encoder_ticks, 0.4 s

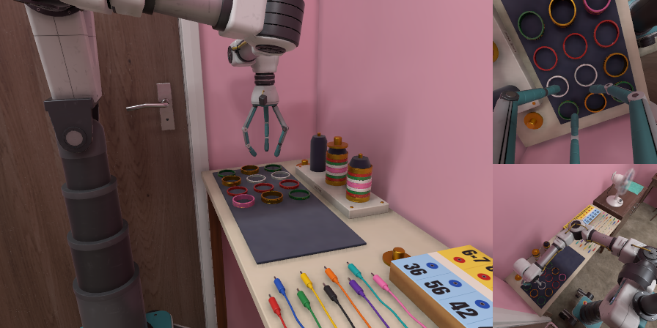R joints 78 3 -100 92 77 -81 -37, 490 156 90, -1 -1 -100, -63 78 0, 63, tips 0 -38 200, 32 19 199, -33 19 199. Torso joints 428. Base. Camera 170 -869 416, 23 92 -32, 97 -25 -4
2937,2084,913,3099,2927,1129,1622,63,0,-38,200,32,19,199,-33,19,199,428,0,0,2048

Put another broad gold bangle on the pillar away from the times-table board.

2894,1985,865,3025,2894,1169,1597,62,0,-38,199,33,19,199,-33,18,199,429,0,0,2048
